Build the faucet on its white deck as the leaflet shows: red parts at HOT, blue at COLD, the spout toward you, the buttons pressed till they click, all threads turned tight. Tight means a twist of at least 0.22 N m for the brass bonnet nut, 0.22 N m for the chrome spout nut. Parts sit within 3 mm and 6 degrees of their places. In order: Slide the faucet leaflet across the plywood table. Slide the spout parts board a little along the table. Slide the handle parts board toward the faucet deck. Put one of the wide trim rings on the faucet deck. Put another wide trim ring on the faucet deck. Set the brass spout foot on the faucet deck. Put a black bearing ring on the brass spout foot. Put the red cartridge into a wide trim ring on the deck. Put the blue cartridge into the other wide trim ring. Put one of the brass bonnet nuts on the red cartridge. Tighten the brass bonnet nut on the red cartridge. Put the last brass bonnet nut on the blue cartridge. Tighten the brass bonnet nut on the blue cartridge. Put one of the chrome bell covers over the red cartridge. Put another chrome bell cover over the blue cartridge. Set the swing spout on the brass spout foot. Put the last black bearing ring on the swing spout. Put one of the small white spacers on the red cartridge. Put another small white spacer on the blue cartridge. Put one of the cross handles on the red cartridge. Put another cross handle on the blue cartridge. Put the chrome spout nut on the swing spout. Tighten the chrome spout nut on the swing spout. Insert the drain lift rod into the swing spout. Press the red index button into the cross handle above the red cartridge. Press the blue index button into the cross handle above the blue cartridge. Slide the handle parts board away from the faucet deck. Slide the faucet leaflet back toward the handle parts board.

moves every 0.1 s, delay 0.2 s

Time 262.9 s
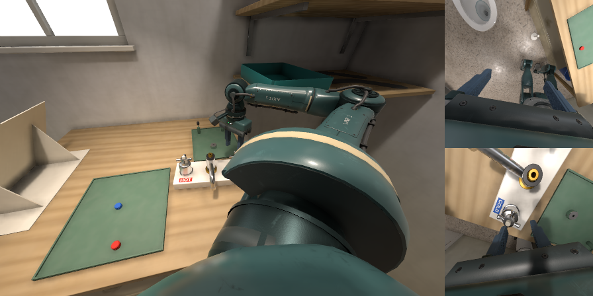C538 R512591371499600500430499571047e582539337 L408541204500600500549500587110e431498134 E439538

R479519539501517500500
R478521539501516500500
R478522539501516500500
R479523539501516500500
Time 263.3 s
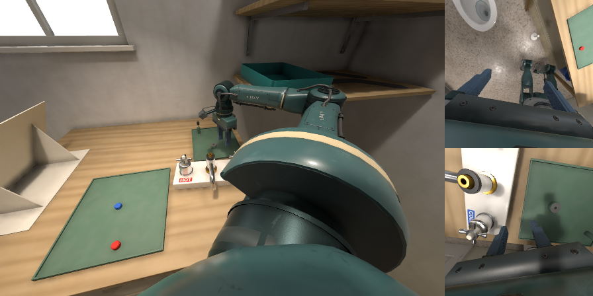C538 R502598388499600500449500586047e569541348 L408541204500600500549500587110e431498134 E439538

R480524538501516500500
R482524533501514500500
R486524525501511500500
R492518516501507500500
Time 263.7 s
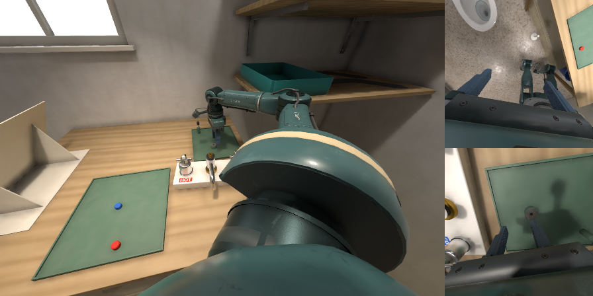C538 R493607404499600500471500596047e553546356 L408541204500600500549500587110e431498134 E439538

R497509508
R500502502
hold
hold
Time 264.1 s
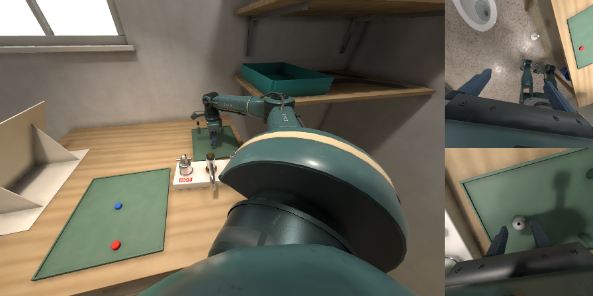C538 R490614410499600500480500598047e545549359 L408541204500600500549500587110e431498134 E439538

hold
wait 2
R500510500e498498501
R500519500
R500518500
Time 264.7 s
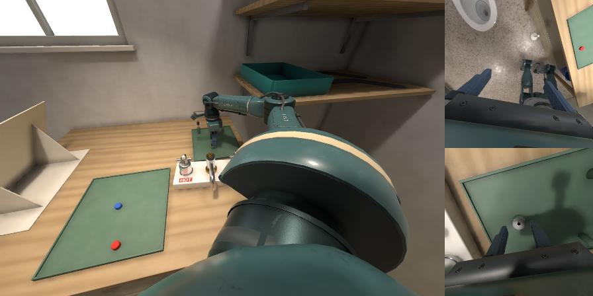C538 R490614410499600501479499598047e545549359 L408541204500600500549500587110e431498134 E439538

R500514500
R500507500
R500502500
hold
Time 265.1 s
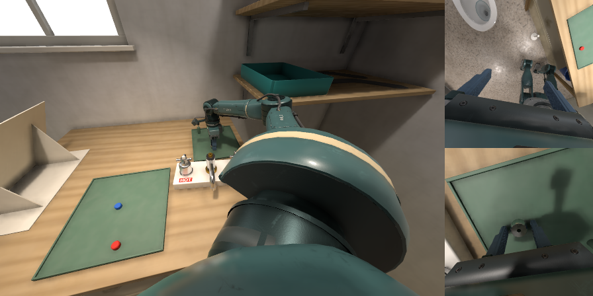C538 R490621410500600501479499598047e543550359 L408541204500600500549500587110e431498134 E439538

hold
R500500500500500500460
R500500500500500500460
R500500500500500500460
R500500500500500500465
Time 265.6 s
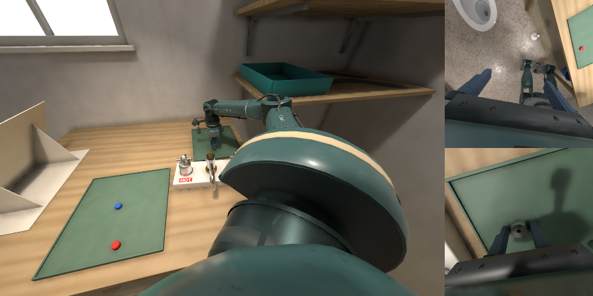C538 R490621410499600501479499598039e543550359 L408541204500600500549500587110e431498134 E439538

hold
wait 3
R500485494500499500500
R500471486500497500500
R500464473500494500500
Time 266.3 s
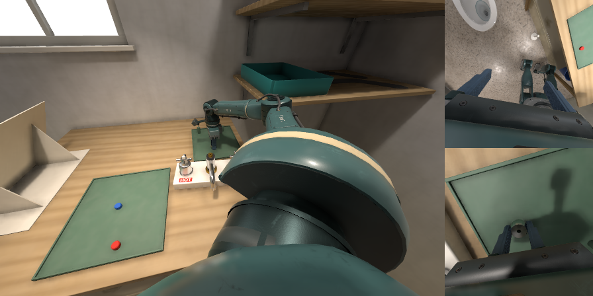C538 R490621410500600500479500598033e543550359 L408541204500600500549500587110e431498134 E439538

R500466462500492500500
R500468457500492500500
R501470456499491500500
R500470455499491500500
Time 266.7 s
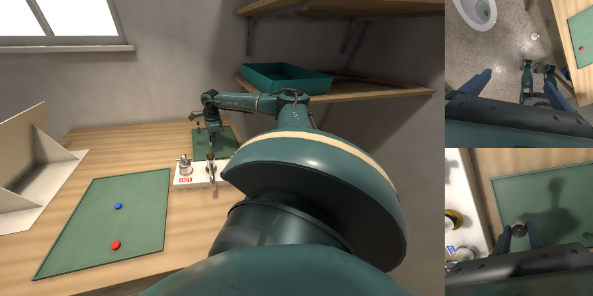C538 R490606397499600502470498595033e553546356 L408541204500600500549500587110e431498134 E439538

R500470454499491500500
R500472453499490499500
R500476454499490499500
R500487460499492500500
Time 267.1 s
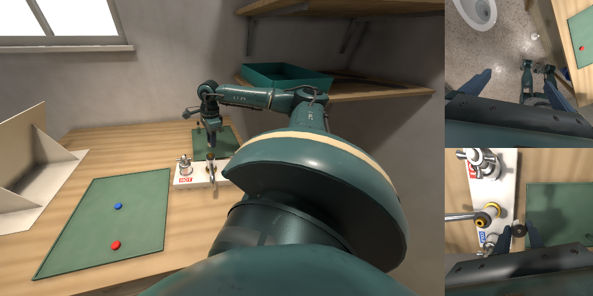C538 R491593377499600501457498590033e561543353 L408541204500600500549500587110e431498134 E439538

R500499469499494500500
R500503482
R500501494499499500500
hold
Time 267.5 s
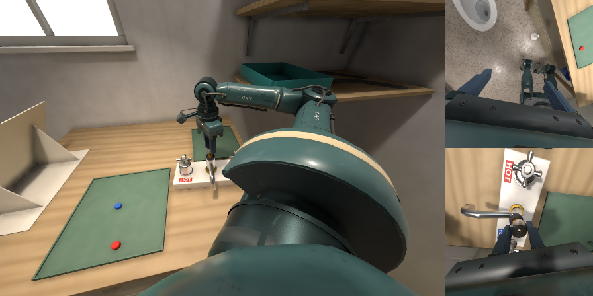C538 R491589362499600501448499585033e565542351 L408541204500600500549500587110e431498134 E439538

hold
hold
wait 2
R499504500
R499508499
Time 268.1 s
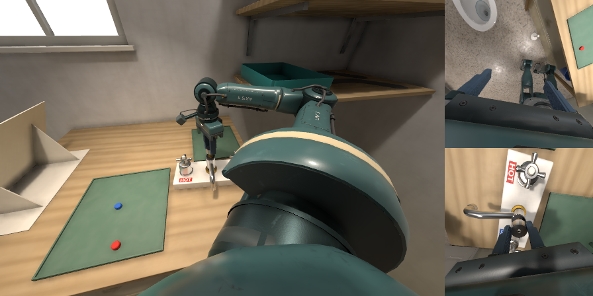C538 R491589361499600500447499585033e565542351 L408541204500600500549500587110e431498134 E439538

R500509499
R500507500
hold
hold
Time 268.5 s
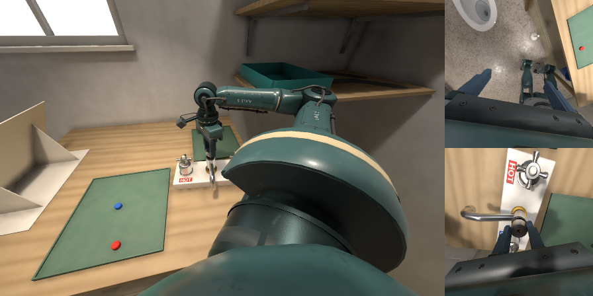C538 R490592361499600500447499585033e565542351 L408541204500600500549500587110e431498134 E439538

hold
R500501501500521500500
R500501501500543500500
R500501501500552500500
R500501500500553500500
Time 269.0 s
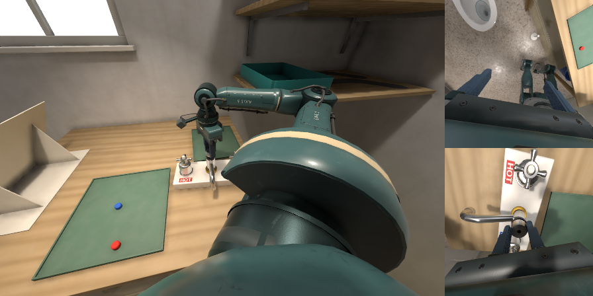C538 R490592361499600500458499591032e565542351 L408541204500600500549500587110e431498134 E439538

R500501500500553500500
R500501500500552500500
R500501500500552500500
R500501500500552500500
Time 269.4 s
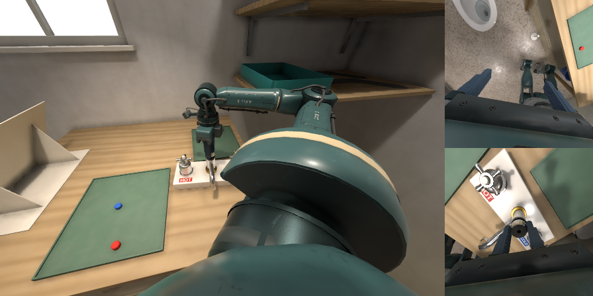C538 R490592361499600500534500594032e565542350 L408541204500600500549500587110e431498134 E439538

R500501500500552500500
R500501500500552500500e500503501
R500501500500552500500
R500501499500552500500
